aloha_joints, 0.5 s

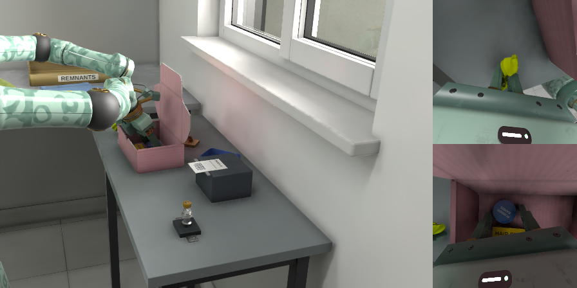R joints 95 -10 -96 66 77 -81 89, 604 146 783, 48 15 -87, 31 -95 1, 58. L joints 93 55 -87 98 113 -100 33, 544 302 776, 0 -1 -100, -67 -75 0, 12. Torso joints 189. Base. Camera 286 -1178 1345, 34 86 -38, 93 -36 4
[1.615, 0.953, -1.512, 1.712, 1.964, -1.754, 0.577, 0.11, 1.655, -0.183, -1.667, 1.143, 1.349, -1.418, 1.561, 0.53, 0.189, 0.000, 0.000, 0.000]

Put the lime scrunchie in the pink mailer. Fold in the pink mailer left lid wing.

[1.615, 0.953, -1.512, 1.711, 1.964, -1.754, 0.575, 0.11, 1.670, -0.177, -1.658, 1.159, 1.365, -1.437, 1.569, 0.53, 0.189, 0.000, 0.000, 0.000]
